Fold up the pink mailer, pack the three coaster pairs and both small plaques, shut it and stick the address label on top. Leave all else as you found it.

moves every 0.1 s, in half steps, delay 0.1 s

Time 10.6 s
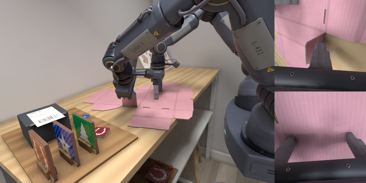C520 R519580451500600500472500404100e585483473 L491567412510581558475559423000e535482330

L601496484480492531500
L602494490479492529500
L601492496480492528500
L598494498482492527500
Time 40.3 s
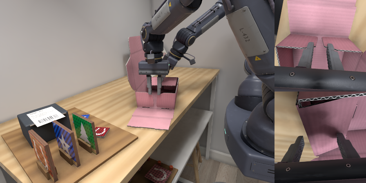C520 R525564465452587514472500404064e616472478 L511564413499600501404499528025e539476345

R495516493500500500479
R497526499
R500536507500500500479
R503542508
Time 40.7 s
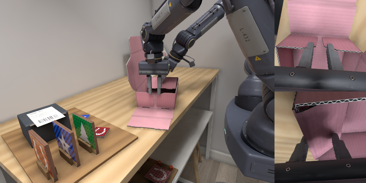C520 R524568466451586514472501404037e613473479 L511564413499600501404499528025e539476345

R502542503499500498492
R503528505
R502516503499500498485
R504508509
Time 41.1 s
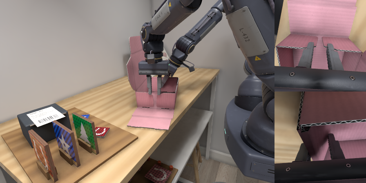C520 R525573467452586514472500404024e611474480 L511564413499600501404499528025e539476345

R505504511500500500490
R505504514503500498490
R504504512503500498490
R504502509505500497491
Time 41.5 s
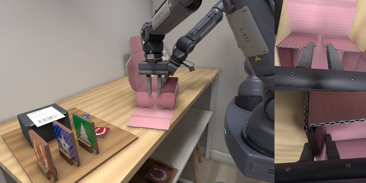C520 R525572468451586512473498404018e612474480 L511564413499600501404499528025e539476345

R503502508505500497491
R503500508506500498492
R503498505506500498493
R502498503505500497495
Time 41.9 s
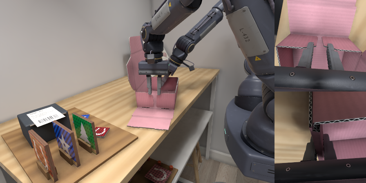C520 R525572469451586513473498404009e613474480 L511564413499600501404499528025e539476345

R501498502502500499495
L502516496
hold
R503500501500500500509 L501512494
R502506499 L499492491
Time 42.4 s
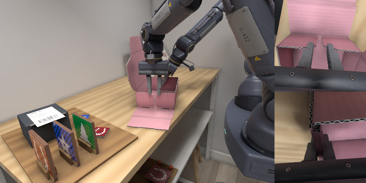C520 R525572469452586514472500404008e613474480 L511564413499600501404499528025e539476345

R502512499 L495470482499494498497
R502520499 L491470465500474500500
R502528499 L485482447500454500500
R502528499499500498509 L485498435500442500497
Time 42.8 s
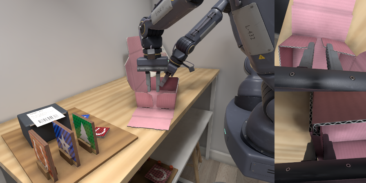C520 R525574469451586514473500404009e611475480 L509559406500600500401500512022e544474341

R502524499 L485506435500440500500
R502520499 L485512435500438500497
R502520499500500500500 L486516437499440498500
R502520499 L484522438500440500497
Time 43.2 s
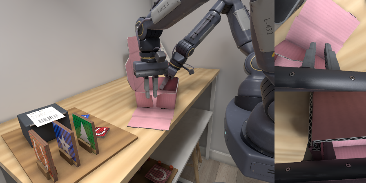C520 R525577469452587514473500404010e610475481 L506561395500600500404500474016e548472336

L485526443500440500500
L484528445500440500497
L483532444498440501500
L483534444498440501497
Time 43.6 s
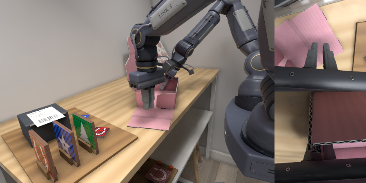C520 R525578469454587514472500404010e609476481 L503567383500600500424500435010e551471333

L485536450500444500500
L489544464500452500497
L493550476500460500500e478512500
L498534489500478500500
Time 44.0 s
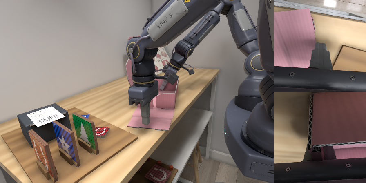C520 R525578469454588513473500404010e609476481 L500577373500600500457500410000e548472332

hold
hold
hold
R498512501502500506490 L503506498
L503512498
